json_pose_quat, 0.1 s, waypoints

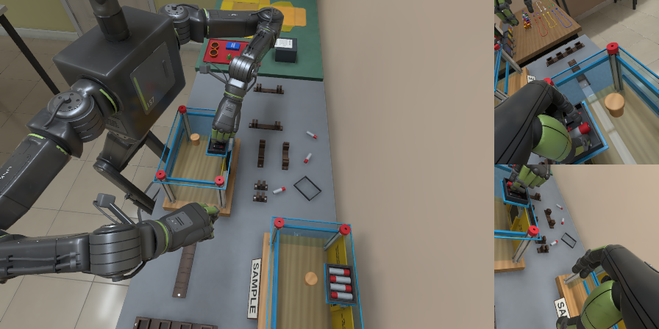R 392 -325 311, 4 9 -100, 42 90 9, 64, tips 15 7 124, 23 86 125, 7 86 125, -10 40 66, -21 39 60. L 277 -3 229, -26 -7 -96, -24 97 -1, 9, tips 16 -30 124, 16 -64 125, 7 -44 68, -10 -41 62, -22 -39 56. Base. Camera 565 -474 892, -19 52 -83, 92 38 3
{"right": {"position": [0.392, -0.325, 0.311], "rotation": [0.008, 0.217, 0.975, 0.046], "gripper": 0.064, "thumb": [0.015, 0.007, 0.124], "index": [0.023, 0.086, 0.125], "middle": [0.007, 0.086, 0.125], "ring": [-0.010, 0.040, 0.066], "little": [-0.021, 0.039, 0.060]}, "left": {"position": [0.277, -0.003, 0.229], "rotation": [0.134, 0.117, -0.984, 0.022], "gripper": 0.009, "thumb": [0.016, -0.030, 0.124], "index": [0.016, -0.064, 0.125], "middle": [0.007, -0.044, 0.068], "ring": [-0.010, -0.041, 0.062], "little": [-0.022, -0.039, 0.056]}, "base": [0.000, 0.000, 0.000]}

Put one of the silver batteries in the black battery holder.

{"right": {"position": [0.391, -0.325, 0.311], "gripper": 0.065, "index": [0.023, 0.087, 0.125], "middle": [0.007, 0.087, 0.125], "little": [-0.021, 0.039, 0.059]}, "left": {"position": [0.279, -0.003, 0.230], "rotation": [0.137, 0.122, -0.983, 0.021], "thumb": [0.015, -0.030, 0.124], "index": [0.016, -0.063, 0.125], "middle": [0.007, -0.044, 0.074], "ring": [-0.010, -0.041, 0.065], "little": [-0.021, -0.039, 0.059]}, "base": [-0.001, 0.000, 0.000]}
